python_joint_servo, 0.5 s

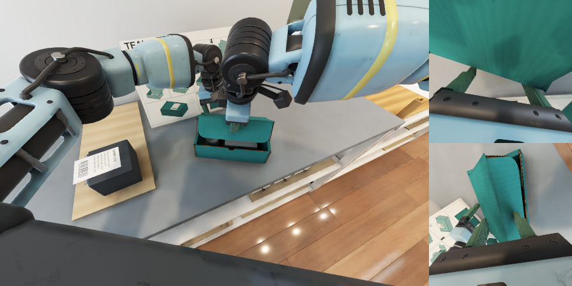R joints 139 13 -101 99 -94 79 -5, 532 2 159, 37 1 -93, -93 -2 -37, 56. L joints 124 10 -106 53 -66 70 40, 655 48 60, 1 -27 -96, -2 96 -27, 100. Torso joints 358. Base. Head 9 52. Camera 205 11 453, 61 9 -78, 15 -99 0
right.servo_j([2.431, 0.226, -1.761, 1.719, -1.647, 1.372, -0.084])
right.gripper.move(0.056)
left.servo_j([2.173, 0.177, -1.844, 0.923, -1.150, 1.225, 0.691])
left.gripper.move(0.100)
torso.move(0.358)
base.move(0.000, 0.000, 0.000)
head.move(0.151, 0.901)

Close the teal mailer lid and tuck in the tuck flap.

right.servo_j([2.374, 0.214, -1.827, 1.733, -1.726, 1.309, -0.035])
left.servo_j([2.171, 0.176, -1.843, 0.922, -1.149, 1.225, 0.688])
